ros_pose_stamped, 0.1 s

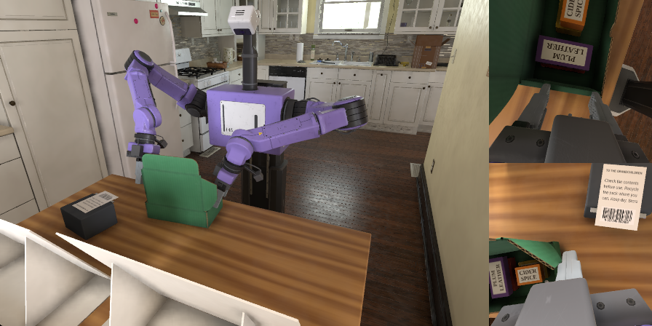R 547 -179 117, 43 6 -90, 14 -99 -1, 0. L 470 73 69, 6 -39 -92, -99 -14 0, 64. Base. Camera 1225 524 582, -83 -39 -41, -42 91 -1
right_pose: {position: {x: 0.5468, y: -0.1792, z: 0.1170}, orientation: {x: -0.973, y: -0.066, z: -0.221, w: 0.018}}
right_gripper: {position: 0.0000}
left_pose: {position: {x: 0.4697, y: 0.0729, z: 0.0691}, orientation: {x: 0.741, y: -0.641, z: 0.152, w: 0.130}}
left_gripper: {position: 0.0637}
base: {forward: 0.0000, left: 0.0000, turn_left: 0.000}

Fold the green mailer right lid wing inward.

right_pose: {position: {x: 0.5341, y: -0.1596, z: 0.1152}, orientation: {x: -0.973, y: -0.068, z: -0.218, w: 0.017}}
right_gripper: {position: 0.0004}
left_pose: {position: {x: 0.4698, y: 0.0739, z: 0.0595}, orientation: {x: 0.740, y: -0.645, z: 0.146, w: 0.126}}
